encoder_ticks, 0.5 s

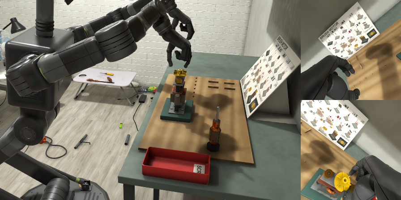R joints 124 12 -92 85 -102 91 -97, 556 5 223, 0 0 -100, 98 -20 0, 28, tips 15 15 125, 15 73 125, 6 43 74, -10 40 66, -22 39 60. L joints 112 52 -72 86 82 -85 23, 585 286 253, 0 0 -100, -98 21 0, 40, tips 15 -20 124, 24 -74 126, 6 -74 125, -10 -40 67, -21 -39 59. Torso joints 193. Base. Camera 452 -1085 601, 0 90 -44, 100 1 2
3459,2186,999,3016,884,3088,942,28,15,15,125,15,73,125,6,43,74,-10,40,66,-22,39,60,3325,2637,1225,3032,2986,1086,2307,40,15,-20,124,24,-74,126,6,-74,125,-10,-40,67,-21,-39,59,193,0,0,2048

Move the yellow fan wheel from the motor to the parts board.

3454,2181,994,3004,875,3082,944,12,16,33,122,16,60,122,6,43,73,-10,40,65,-21,39,59,3325,2637,1225,3032,2986,1086,2307,36,15,-21,124,24,-72,126,7,-72,125,-10,-40,66,-21,-39,59,193,0,0,2048
